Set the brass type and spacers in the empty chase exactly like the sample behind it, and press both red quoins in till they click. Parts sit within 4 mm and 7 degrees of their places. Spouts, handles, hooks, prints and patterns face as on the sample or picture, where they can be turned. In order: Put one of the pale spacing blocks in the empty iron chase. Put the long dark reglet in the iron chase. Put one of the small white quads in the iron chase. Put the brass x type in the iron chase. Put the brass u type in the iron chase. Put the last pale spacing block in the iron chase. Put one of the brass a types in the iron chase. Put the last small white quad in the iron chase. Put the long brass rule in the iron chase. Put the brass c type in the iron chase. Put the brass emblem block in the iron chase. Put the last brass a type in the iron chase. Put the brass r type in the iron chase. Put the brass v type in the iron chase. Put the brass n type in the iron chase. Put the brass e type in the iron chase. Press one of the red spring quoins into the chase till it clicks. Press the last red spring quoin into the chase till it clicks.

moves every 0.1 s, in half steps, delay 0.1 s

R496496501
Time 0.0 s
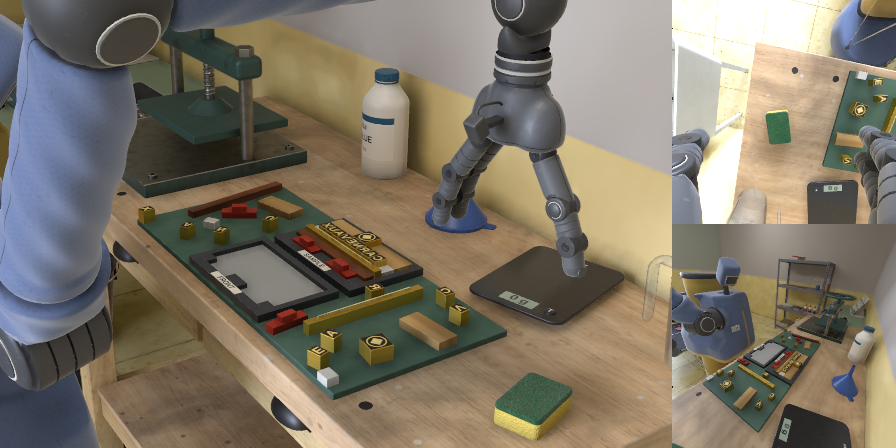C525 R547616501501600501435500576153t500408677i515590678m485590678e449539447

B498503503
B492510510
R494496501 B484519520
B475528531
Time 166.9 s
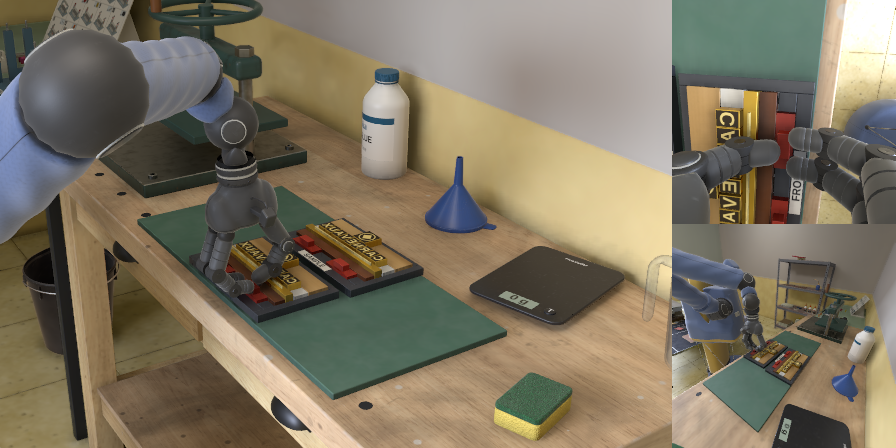C525 R467676580508600504417509445007t500484659i515513660m485513660e438568472

Rt500495499i500504499m500504499
Rt500497500i500503500m500503500
Ri500503500m500503500
Ri500502501
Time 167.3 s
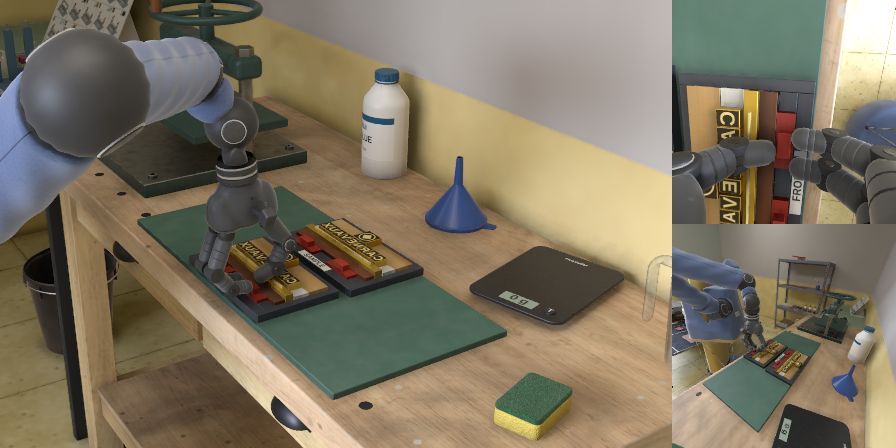C525 R467676580508600504417509445014t500480658i515516659m485516659e438567472

R498496498
R498492498m500501501
R498484498t500496500i500504500m500505500
R501468494t500488500i500513500m500513500
R507450486500500502500t500483504i500519506m500519506
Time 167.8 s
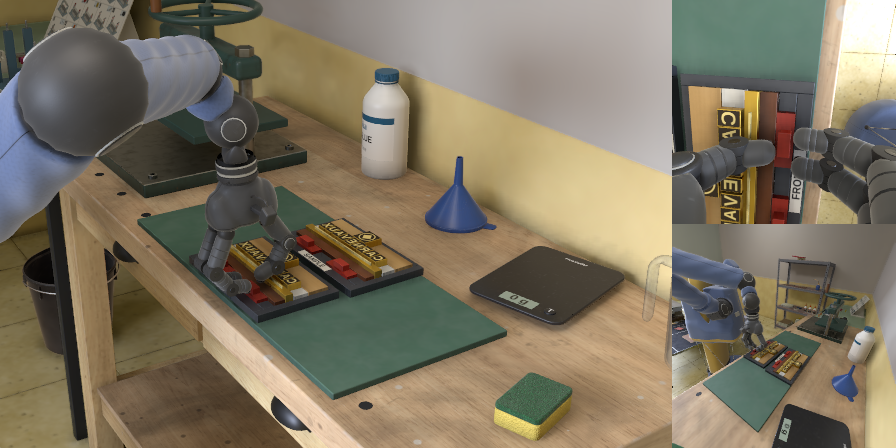C525 R467675580508600504417509445020t500478658i515520660m485520660e436566471

R518422471499500504500t500485506
R528400459495500507500i500509504m500509504
R532396452495502507500t500496502
R531406454495500507500
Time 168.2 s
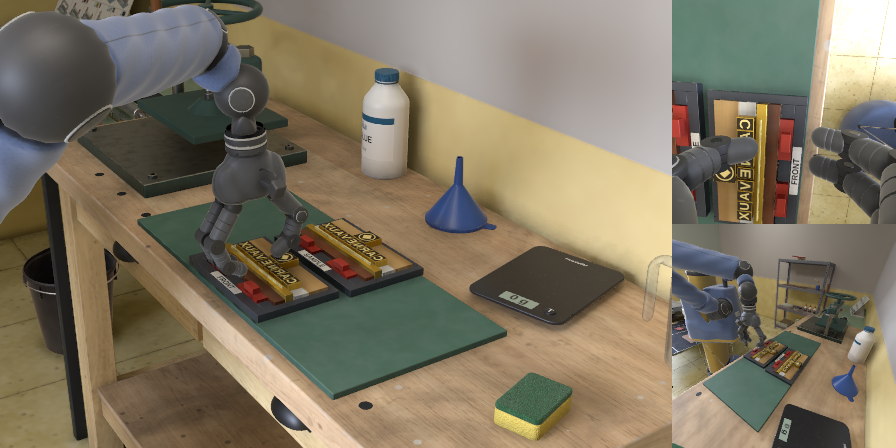C525 R471658573504600503416505445054t500461664i515537665m485537665e426559468

R526428461495500505500
R518448471
R508470482497500503500
R502484489
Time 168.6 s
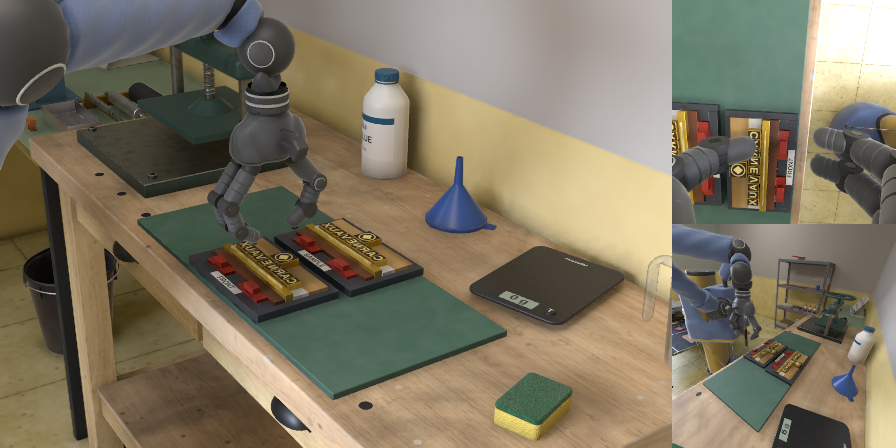C525 R476645566501600501416501446055t500461664i515538665m485538665e420553470

hold
hold
R498496500
hold
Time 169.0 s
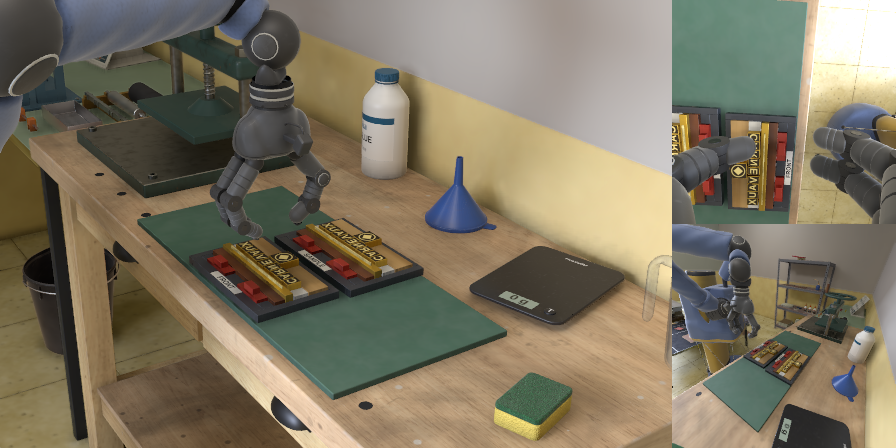C525 R477644565500600500416500445055t500461664i515538665m485538665e419552471

hold
hold
hold
hold
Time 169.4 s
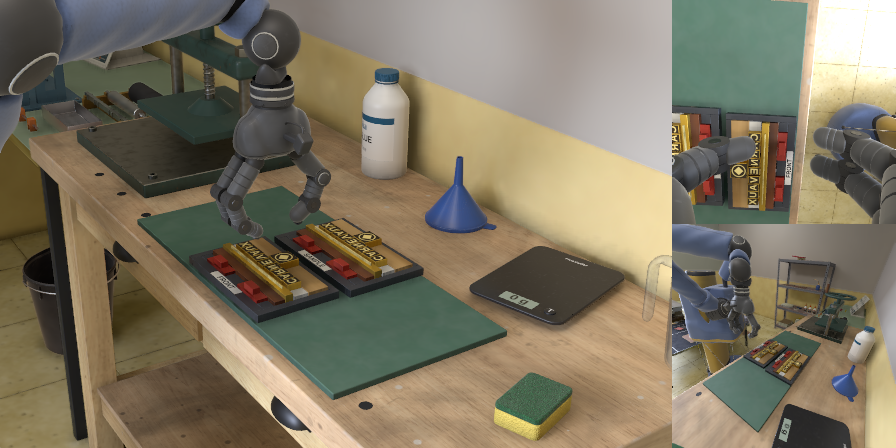C525 R477644565500600500416500445055t500461664i515538665m485538665e419552471

hold
hold
hold
hold
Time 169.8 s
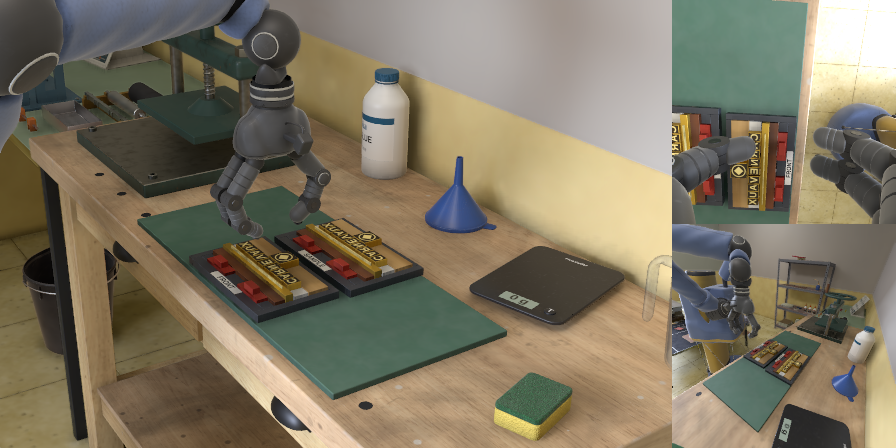C525 R477644565500600500416500445055t500461664i515538665m485538665e419552471

done
